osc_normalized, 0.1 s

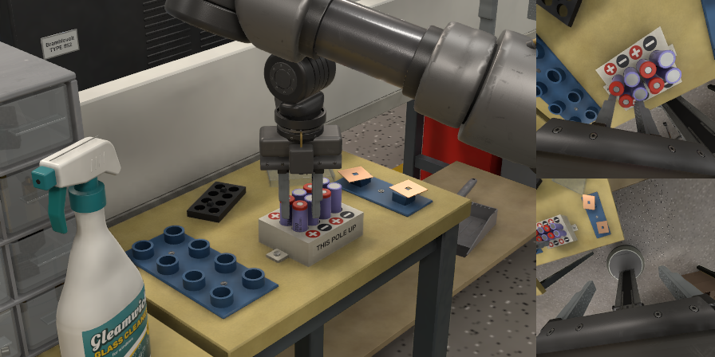R 376 -88 309, 0 0 -100, 0 -100 0, 110. L 491 222 76, 0 0 -100, -67 -74 0, 32. Camera -281 972 681, 66 -59 -46, -67 -74 -2

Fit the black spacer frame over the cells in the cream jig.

[0.000, 0.000, 0.000, 0.000, 0.000, 0.000, -1.00, 0.001, 0.000, 0.012, 0.000, 0.000, 0.000, 0.42]
